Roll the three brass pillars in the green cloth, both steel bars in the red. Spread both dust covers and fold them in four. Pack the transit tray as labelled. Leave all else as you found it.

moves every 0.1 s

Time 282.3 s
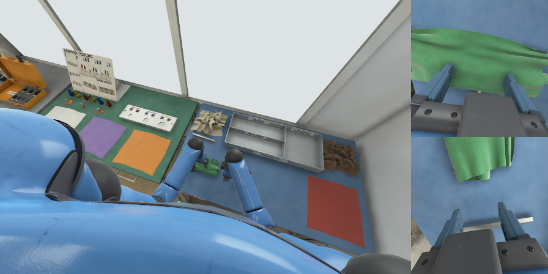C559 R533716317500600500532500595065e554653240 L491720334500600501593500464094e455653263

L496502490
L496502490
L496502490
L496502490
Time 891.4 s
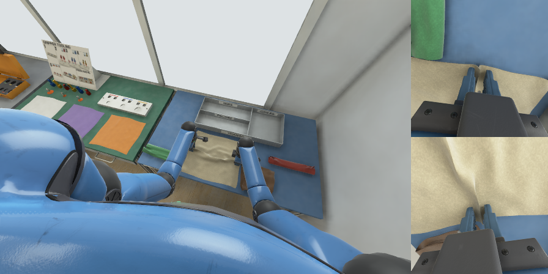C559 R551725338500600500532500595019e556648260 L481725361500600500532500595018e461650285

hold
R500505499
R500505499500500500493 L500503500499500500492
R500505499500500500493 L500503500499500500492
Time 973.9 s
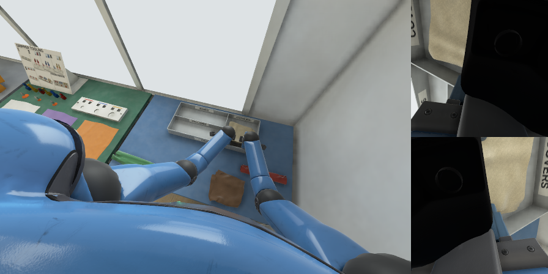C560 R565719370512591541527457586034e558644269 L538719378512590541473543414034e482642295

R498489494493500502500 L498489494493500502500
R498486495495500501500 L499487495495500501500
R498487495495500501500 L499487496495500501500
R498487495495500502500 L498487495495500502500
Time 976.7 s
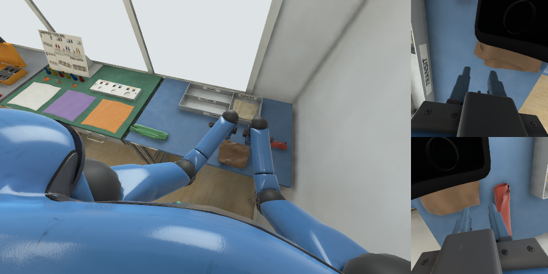C559 R564698361506598521529479593034e559645271 L534697370506598521471521407034e482643297

hold
hold
hold
hold
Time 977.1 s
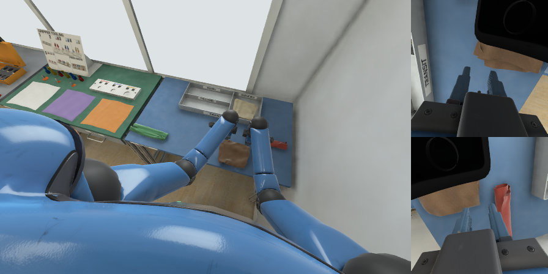C560 R564699359506598520529480594034e558644267 L533699369506598520471520407034e481642293

hold
hold
hold
hold
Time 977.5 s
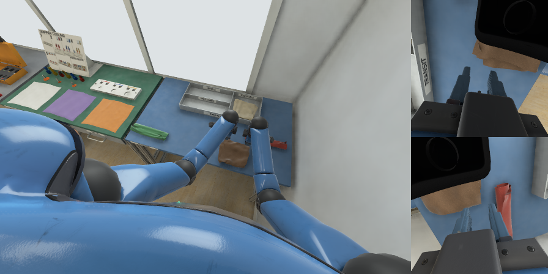C559 R564698361506598520529479593034e559644269 L534698370506598520471521407034e481642296

hold
hold
hold
hold
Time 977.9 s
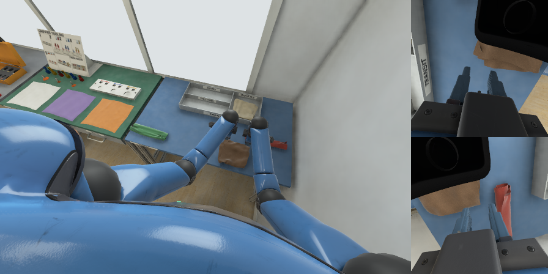C560 R564698360506598520529479593034e558644268 L533698369506598520471521407034e481642294

hold
hold
R500502499499500500500 L500502498499500500500
R499506497498500501511 L500506496498500501511
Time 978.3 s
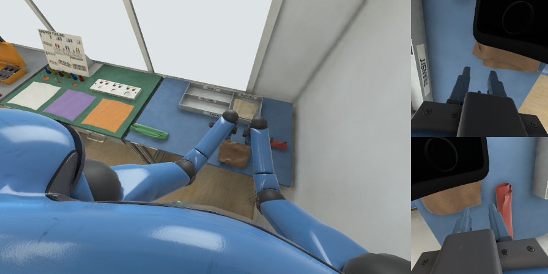C559 R564699360506598519529480594034e558644269 L534699369505598519471520406034e481642295

R498510494496500501500 L501511493496500501500
R498514490495500501522 L501514490495500501522
R497517488494500502500 L501517486493500502500
R497521486492500503530 L501520484492499502528
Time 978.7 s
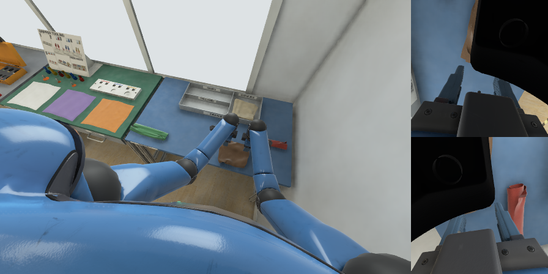C560 R563706355503599511529489595062e559644269 L534706364503599510471511405062e482642295

R497521487492500502500 L501521485493499502500
R497520488493499502500 L501521487493500502500
R498517490495499502500 L501518490495500501500
R499516493497500501500 L501516492496500501500
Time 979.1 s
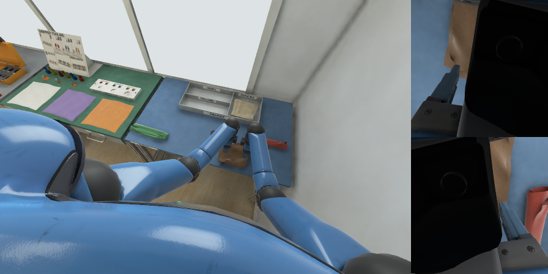C560 R562714350500600501529499596070e559643270 L534715358500600501471501404070e484640297

R499514495 L500514494
R499512497499500500500 L500511497
R499511497 L500511497
R499511499 L501511498
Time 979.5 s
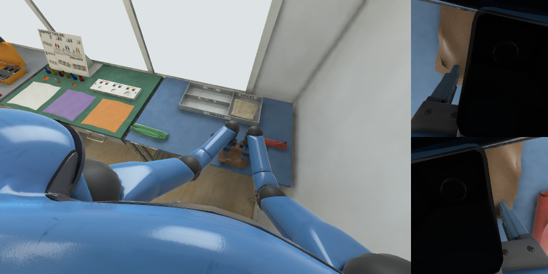C560 R561720349500600500529500596070e559643272 L535720357500600500471500404070e485639298

R500510499 L500510499
R500508499 L500508499
R500505499 L500506499
R500504499 L500503499
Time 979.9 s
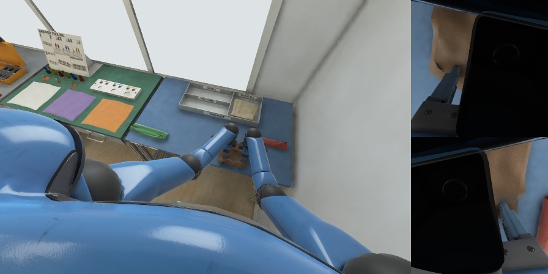C560 R561723349500600500529500596070e559643272 L535723357500600500471500404070e486639299

hold
hold
hold
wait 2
L501501500
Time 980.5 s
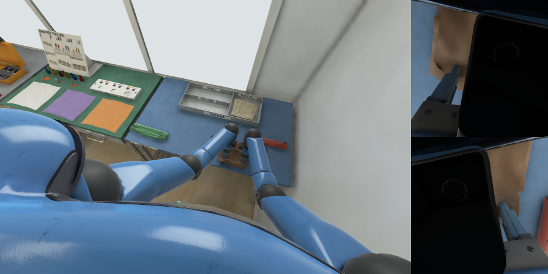C560 R561724349500600500529500596070e559643272 L535724357500600500471500404070e486638299

hold
L501500500
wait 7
R500501500
hold
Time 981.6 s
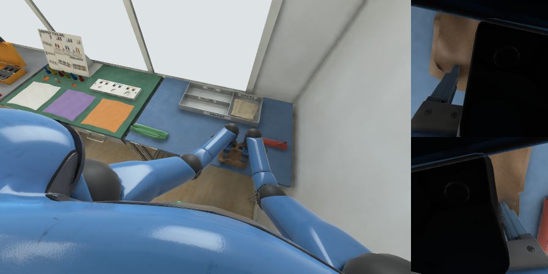C559 R561724349500600500529500596070e559643272 L535724357500600500471500404070e487638299

hold
hold
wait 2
R500501498 L500500498
R499501496 L499500497
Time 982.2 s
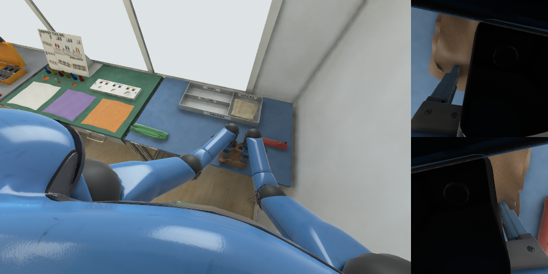C560 R561724348500600500529500596070e559643272 L535724356500600500471500404070e486638299

R498501493 L498501494
R497500491 L497501491
R497501489 L497500490
R497501489 L497500490
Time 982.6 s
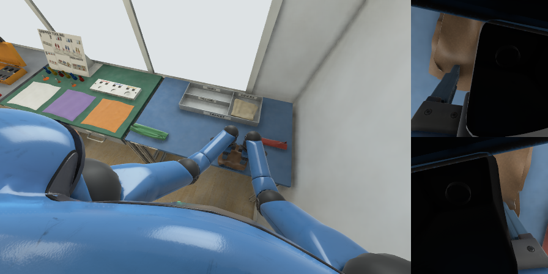C559 R560724345500600500529500596070e558645268 L534724353500600500471500404070e484641295

R496501489 L497501490
R496501489 L497501490
R497502489 L497501490
R497501489 L497501490
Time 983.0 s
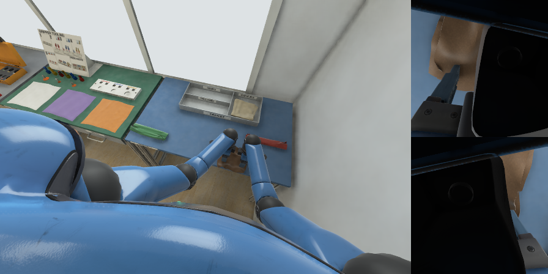C560 R559724340500600500529500596070e558647263 L533724349500600500471500404070e482643291

R497501489 L496501490
R497502489 L497501490
R496502489 L497501490
R497501489499500500497 L497501490
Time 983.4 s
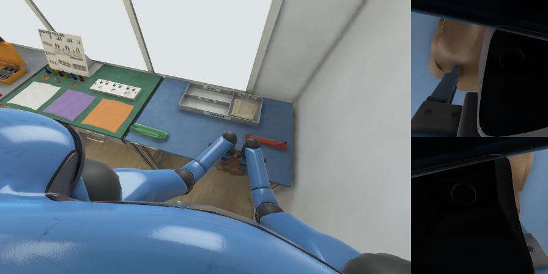C559 R557724336500600501529499596070e557649258 L531724344500600500471500404070e479646288

R498502491499500500490 L497501492
R498502493500500500490 L498501495
R499502496500500500497
R500502498499500500490 L500501499
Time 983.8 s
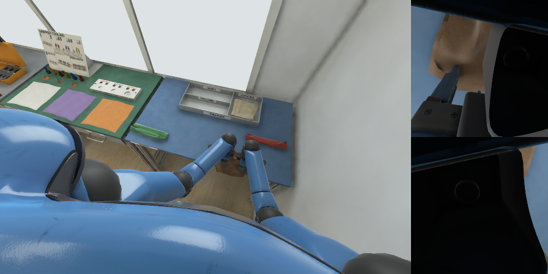C559 R557724334500600501529499596061e557650255 L531724343500600500471500404070e478647286

R500502500499500500509
hold
hold
hold
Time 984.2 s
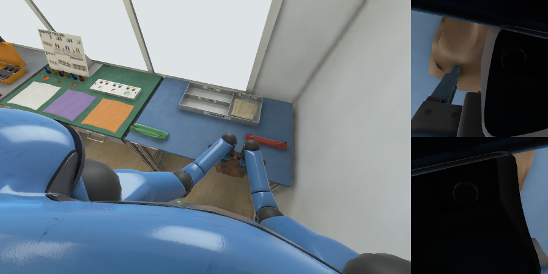C559 R557724333500600501529499596069e557650255 L531724342500600500471500404070e478647286

hold
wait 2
R500499499 L500499500
R500496499 L499496500
R500492499499500500500 L499491499
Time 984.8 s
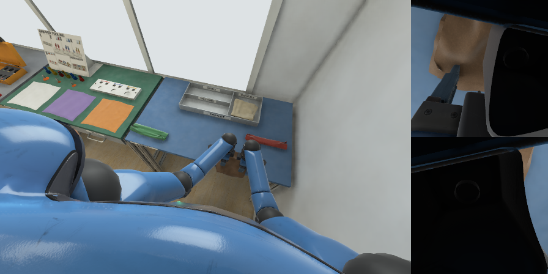C560 R556723333500600500529500596070e557650254 L530723342500600500471500404070e477647285

R500487499 L499488498
R500486498501500500500 L499486497501500499500
R499487495503500499500 L498487495503500499500
R498489491507500498500 L497489491507500498500
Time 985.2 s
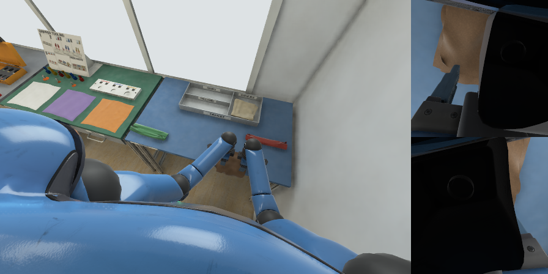C560 R556718332501600502529498596070e557651251 L530718341501600502471502404070e475648282

R497491488511500497500 L496492488511500497500
R497493486514500496500 L495493484514500496500
R496494484515500495500 L495493483516500495500
R495494483516500495500 L495494483516500495500
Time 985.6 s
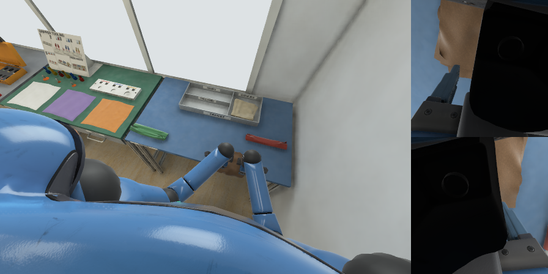C560 R555715326506597521528478593070e557653234 L528714335507597522472523407070e464653269

R496494484516500495500 L495494483516500495500
R497496486516500495500 L495496485516500495500
R497498488516500495500 L496499487516500495500
R497503490516500495500 L497504489516499495500
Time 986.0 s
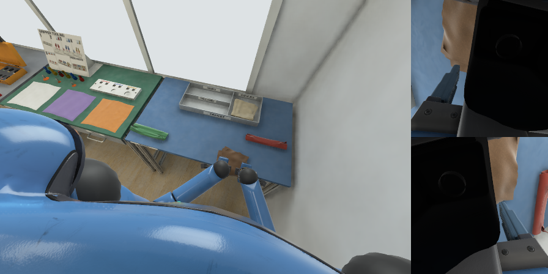C559 R553713320514589544526454585070e560652216 L526713328514588545474547415070e451653258

R498508492517500495500 L497508492517499495500
R498511493517500495500 L497511494517500495500
R498511493517500495500 L498512494516501495500
R498512494517500495500 L498512493516500495500
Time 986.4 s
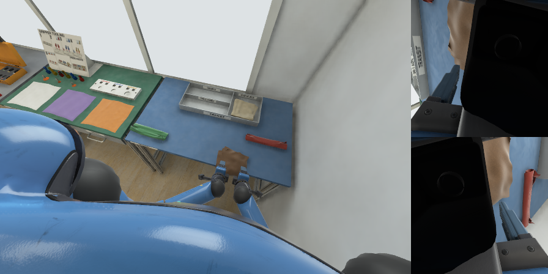C559 R552717316520573565521432570070e565650206 L525717325519573566479569430070e443653255

R498512494516500495500 L499511494516500495500
R499511496515500496500 L499511496515500495500
R500510499514500496500 L499511498514500496500
R500510501513500496500 L500510501512500496500
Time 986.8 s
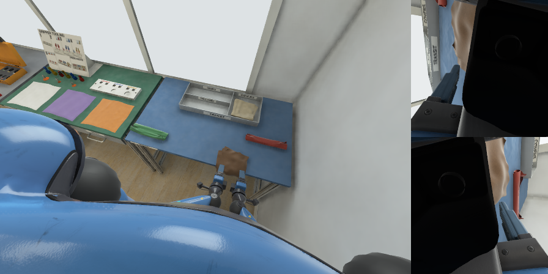C559 R552722315525555580516416552070e569650206 L524722323524554581484584448070e442653257

R500509503511500497500 L501509503510500497500
R501506504508500498500 L502507504508500498500
R502503506505500499500 L502504505505500498500
R503502507 L502501507
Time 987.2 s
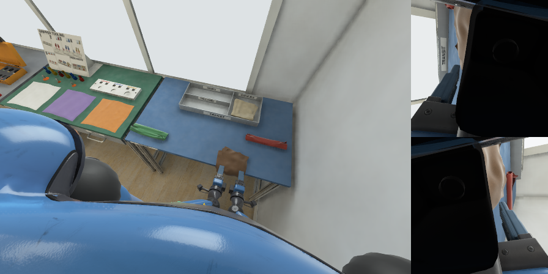C560 R552725316526543586513410541070e568651210 L525725324526543587488590459070e446653258

R503500507 L501500508
R502499505 L501500506
R501500503 L501500503
R500500502 L501500501
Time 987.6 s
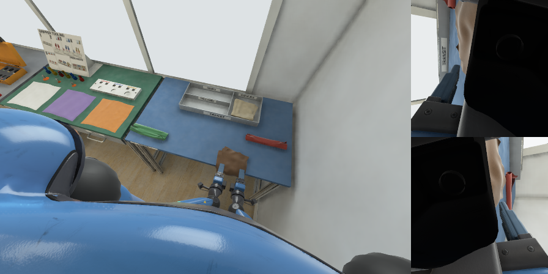C560 R553725319526543586513410541070e566651211 L526725327526543587488590459070e448653258

hold
hold
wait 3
R501500499
hold
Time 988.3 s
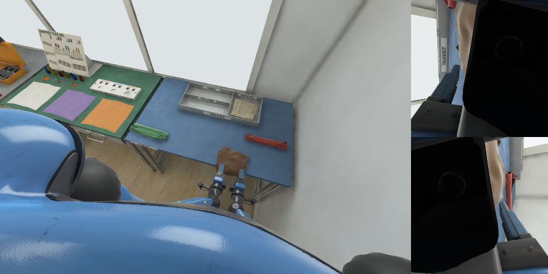C560 R553725319526543586513410541070e566651211 L526725327526543587488590459070e448653258

R501500500
hold
hold
R500500503 L500500503
R501500505 L501500505
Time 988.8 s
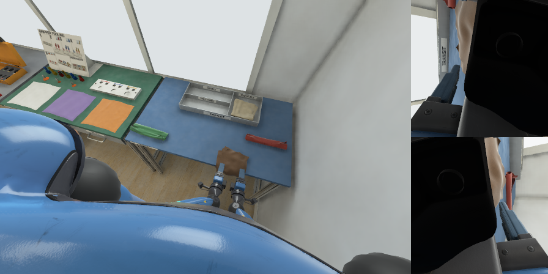C559 R553725320526543586513410541070e566651211 L526725328526543587488590459070e448653259

R502500507 L502499507
R502500508 L502499508
R502499508 L502500508
R501499507 L502500507
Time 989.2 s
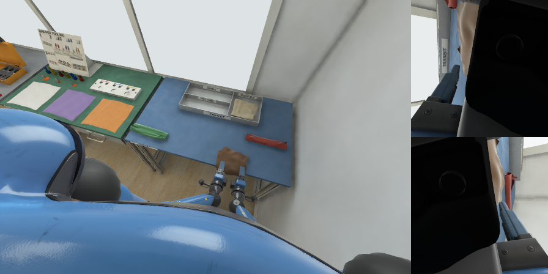C560 R554725323526543586513410541070e564652213 L527725331526543587488590459070e450653259

R501500504
hold
hold
R500499499500500500493 L500500500500500500493
hold
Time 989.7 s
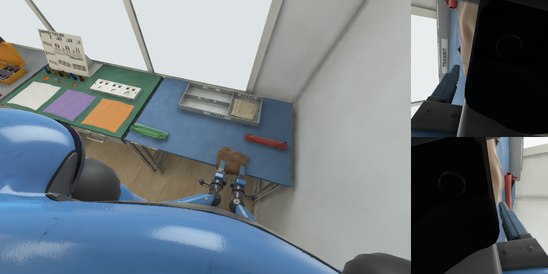C559 R555725324526543586513410541070e564652214 L527725332526543587488590459070e450653259

R500500499 L500500499
hold
hold
hold
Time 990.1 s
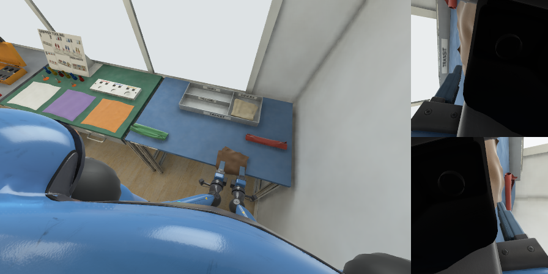C560 R554725323526543586513410541063e564652213 L527725332526543587488590459063e450653259

R500500500500500500494 L500499500500500500494
hold
R499500499500500500494 L500500499500500500494
hold
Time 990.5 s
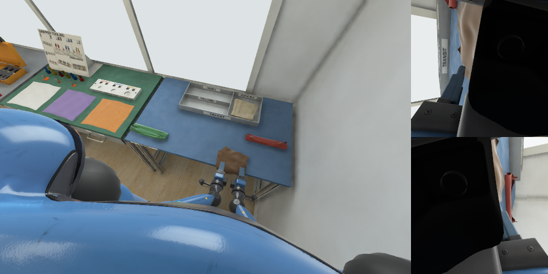C560 R554725323526543586513410541051e564652213 L527725331526543587488590459051e450653259

R500499498500500500493 L499500498500500500493
hold
R499500499500500500494 L500500499500500500494
R499500499 L500499499
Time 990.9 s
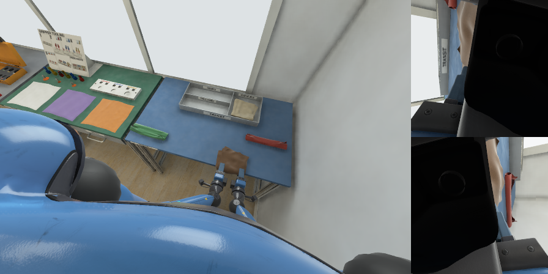C559 R554725323526543586513410541038e564652213 L527725331526543587488590459038e450653259

R500499499500500500494 L499499499500500500494
R500499499 L499500499
R499500499500500500494 L500500499500500500494
R499500499 L500499499
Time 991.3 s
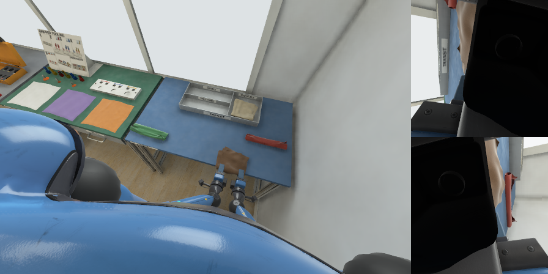C560 R554725322526543586513410541026e565652213 L527725330526543587488590459026e450653259

R500499499500500500495 L500499499500500500495
R500499499 L499499498
R499499499500500500495 L499499498500500500495
R499499499
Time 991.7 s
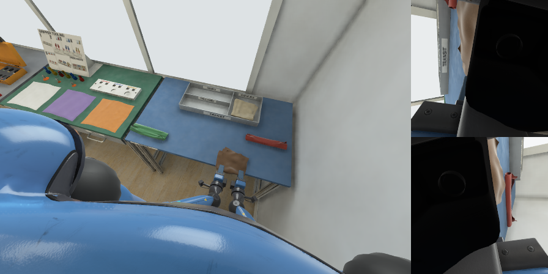C559 R554725321526543586513410541017e565652212 L526725330526543587488590459017e449653259

R500499499
hold
hold
R500500500500500500491 L500499499500500500492
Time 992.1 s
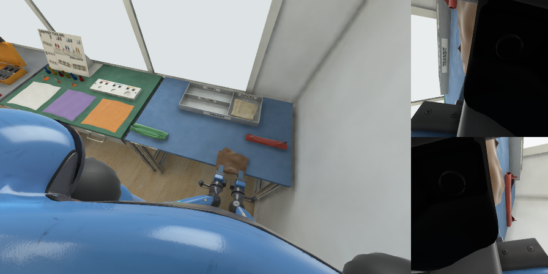C560 R554725321526543586513410541012e565652212 L526724330526543587488590459012e449653258

hold
L500500500500500500497
R500500500 L500500500
hold
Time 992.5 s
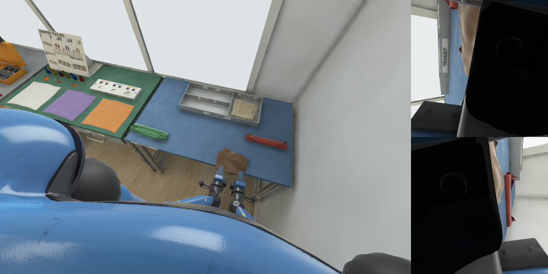C559 R554725321526543586513410541008e565652212 L526724330526542587488591459007e449653259

hold
hold
hold
R500499500
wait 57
L500499500
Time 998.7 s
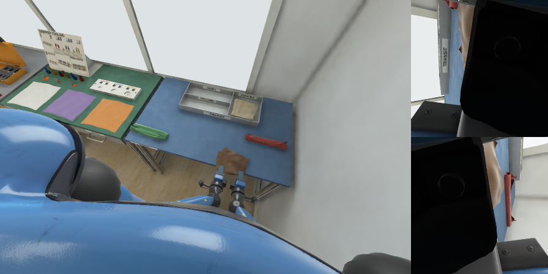C559 R554724321526543586513410541007e565652212 L526724329526542587488591459007e449653258

R500499500 L500498500
R500497499499500500500 L500497500499500501500
R500495499 L500496500498500501500
R500494500498500501495 L500494500498500500500
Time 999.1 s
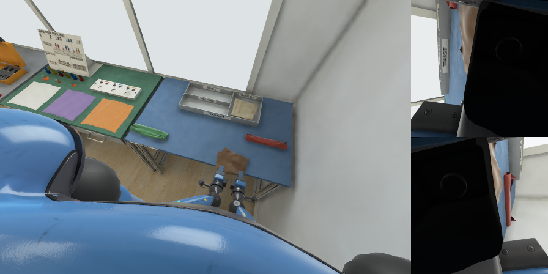C560 R554723321526544586513410542007e566651211 L526723329526544586487590458007e448653258

R500492500497500501500 L500492500498500501500
R501490501496500501500 L500490501497500501500
R501488502496500501500 L500488502496500501500
R501486503496500501500 L501486503495500501500
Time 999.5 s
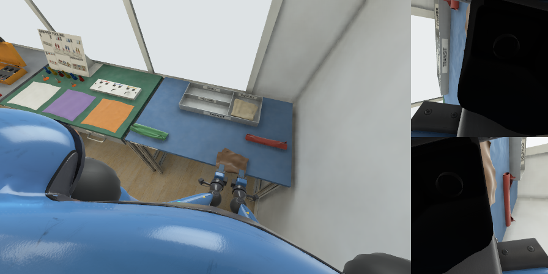C559 R554719322525549583514413547006e566651208 L526719330525548584486588454007e445653257

R501485503495500502500 L501485503494500502500
R502484504494500502500 L501484504494500502500
R502483505494500502500 L501483505494500502500
R502483505494500501500 L501482506494500502500
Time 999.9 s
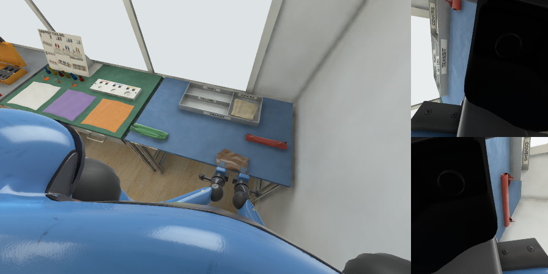C559 R555712323524557579517418554006e565650206 L527712332524557579484582446007e443653256

R502483506494500501500 L502482506495500502500
R502482507494500502500 L502483507495499502500
R503482508495500502500 L503483508495500501500
R504482509495500501500 L503482510495500501500
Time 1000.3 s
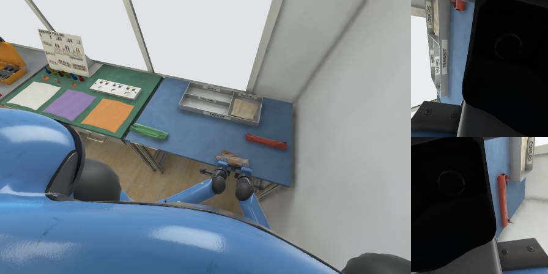C559 R556704326522564574519423561006e563651207 L528704335523563574482577439007e445653255

R504483510495500501500 L502482510495500502500
R504483511496500501500 L502483510496500502500
R504483511496501501500 L503483511496499501500
R504483510495501501500 L504483512496499501500
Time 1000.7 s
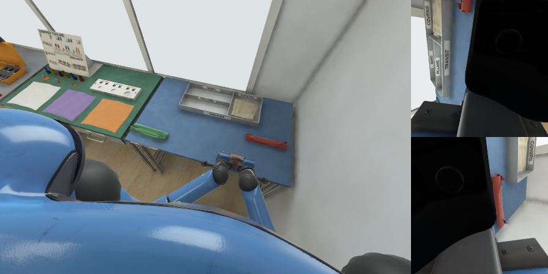C560 R557697331521569569520428566006e561652212 L529696339521569569480573434007e449653257

R504483511496500501500 L503484512496500502500
R504485512496500501500 L503485512496500502500
R504486513496500501500 L503485512496500501500
R504486513496500501500 L503486512497500501500
